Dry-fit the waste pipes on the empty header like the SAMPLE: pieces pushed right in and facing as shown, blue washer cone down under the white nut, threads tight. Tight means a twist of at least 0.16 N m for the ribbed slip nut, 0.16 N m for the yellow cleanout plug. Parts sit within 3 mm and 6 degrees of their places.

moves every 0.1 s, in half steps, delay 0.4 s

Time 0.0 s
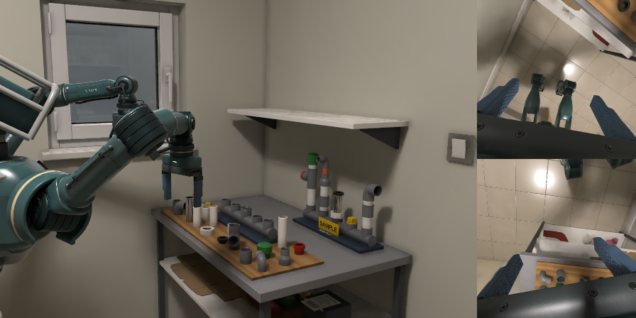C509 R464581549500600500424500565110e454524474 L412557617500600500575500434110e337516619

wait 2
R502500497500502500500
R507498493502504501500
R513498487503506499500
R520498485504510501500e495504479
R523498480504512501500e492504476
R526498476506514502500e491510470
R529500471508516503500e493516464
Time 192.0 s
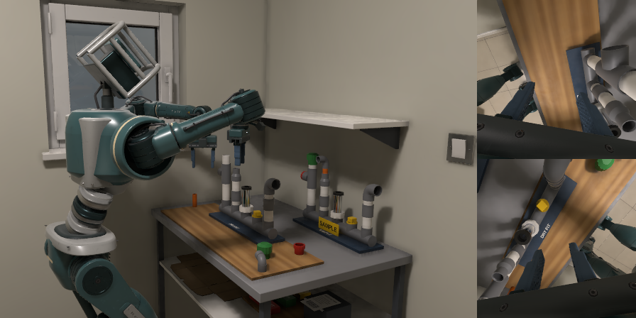C509 R503572649500600500472500404039e509516573 L467584695500600501600500503065e396526721

R506512432e491514433 L539544476
R502512463 L516532493
L505514498
hold
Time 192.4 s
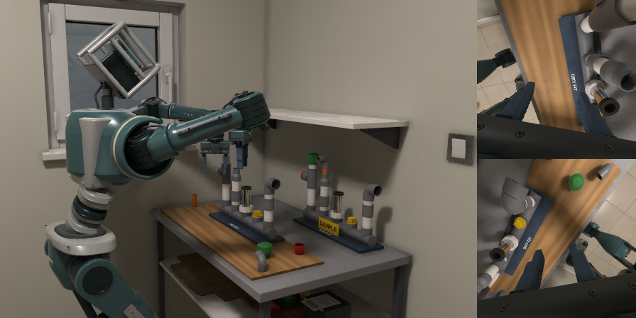C509 R505571624501600501472501404039e511518548 L482588677499600500600501505065e415527711

hold
hold
B498497494
B494490482
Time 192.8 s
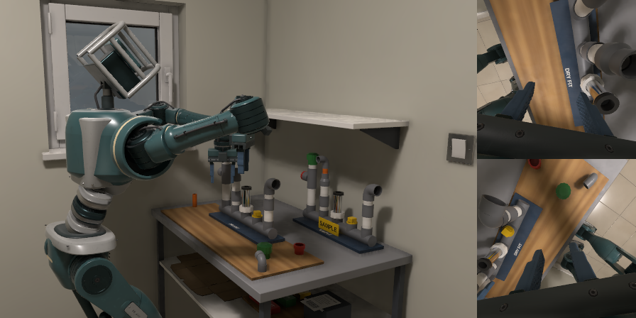C509 R506572615500600500472500404039e509520539 L487594673500600500600500505065e420531707

B489481467
B485475454
B482471446
B481470444
B481470446
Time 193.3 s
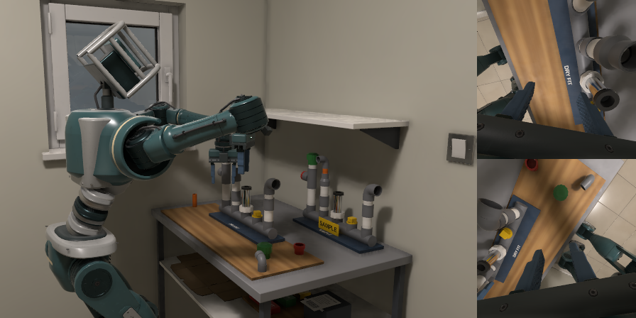C509 R507572609500600499469500405039e507520529 L490594668500600499600500502065e426531702

B484474453
B488481464
B493489478
hold
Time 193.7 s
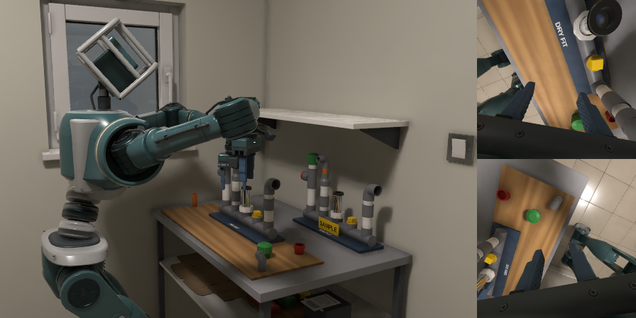C509 R508572576500600500455500411039e495520497 L500594637500600500599500486065e443531680

hold
hold
hold
hold
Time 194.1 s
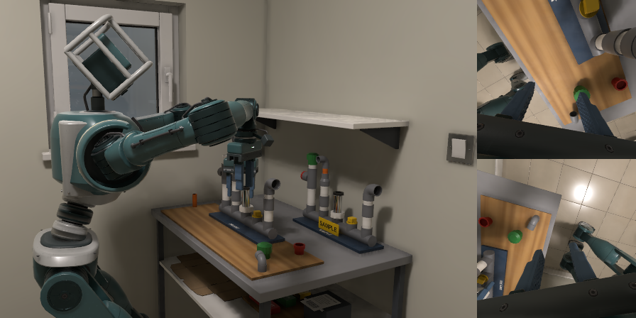C509 R506572556500600500446500416039e488520483 L504594618500600500597500477065e450531670

hold
hold
E501500
E514498
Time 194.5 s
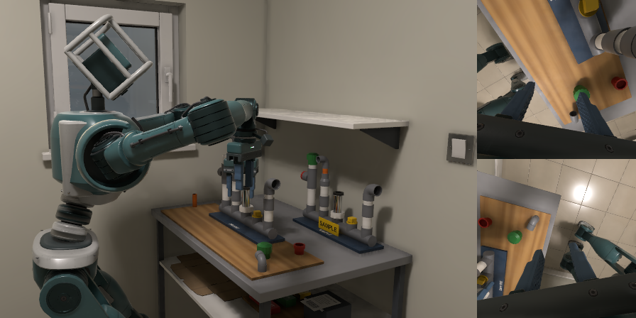C509 R506572557500600500447500415039e489520484 L504594619500600500597500477065e450531670

E542494
E575489
E602485
E613484
E605485
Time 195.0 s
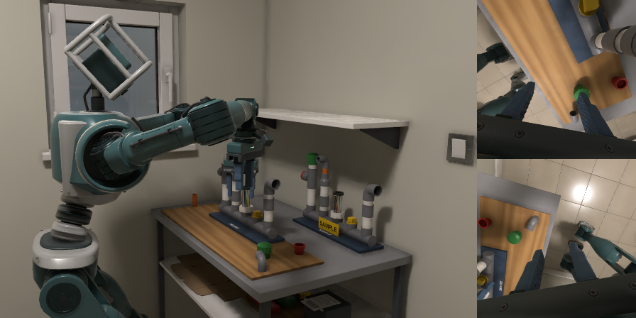C509 R506572557500600500447500415039e488520484 L504594619500600500597500477065e450531670

E577489
hold
hold
hold
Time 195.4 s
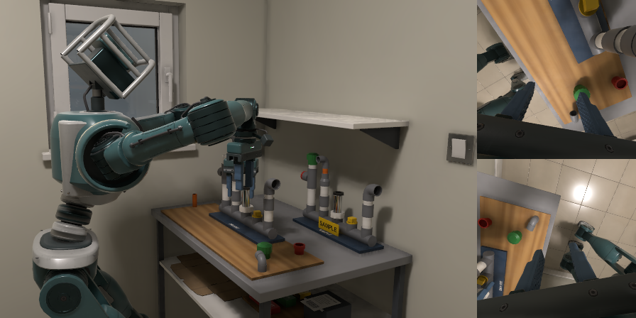C509 R506572557500600500447500415039e488520484 L504594619500600500597500477065e450531670

hold
hold
hold
hold
